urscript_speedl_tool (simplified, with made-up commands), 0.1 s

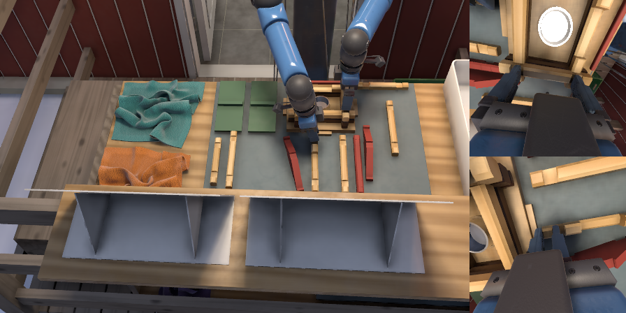R 158 1314 978, 24 97 -2, -7 0 -100, 19. L 265 1262 1093, -1 100 1, 8 -1 100, 94. Base. Camera 1366, -6 82 57, 100 7 0

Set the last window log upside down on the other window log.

right: speedl(in_tool([0.059, 0.001, -0.139, 0.21, -0.02, 0.31]), a=5)
right: rq_move(255)
left: speedl(in_tool([0.011, -0.004, -0.071, -0.20, 0.24, -0.26]), a=5)
left: rq_move(0)
set_base([0.000, 0.000, 0.00])
